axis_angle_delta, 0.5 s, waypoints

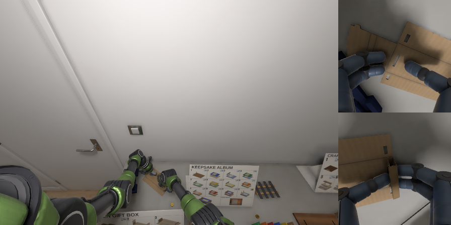R 435 98 8, -9 -22 -97, -39 -89 23, 7, tips 0 -14 128, 12 10 130, -12 10 130. L 506 265 4, 1 5 -100, -12 -99 -5, 29, tips 0 24 129, 12 -22 131, -12 -22 131. Base. Camera 115 19 1043, 72 15 -67, 20 -98 0

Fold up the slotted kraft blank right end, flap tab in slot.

right position: -0.1 -0.4 0.3; rotation: -0.03 0.15 -0.99 0.5; gripper: 0.0; thumb: 0.0 0.3 -0.1; index: 0.0 -0.3 -0.1; middle: 0.0 -0.3 -0.1
left position: -0.2 -0.1 -0.4; rotation: 0.68 0.27 0.68 0.9; gripper: 3.3; thumb: 0.0 0.5 0.4; index: 0.0 0.0 0.0; middle: 0.0 0.0 0.0
base: 0.0 0.0 0.0
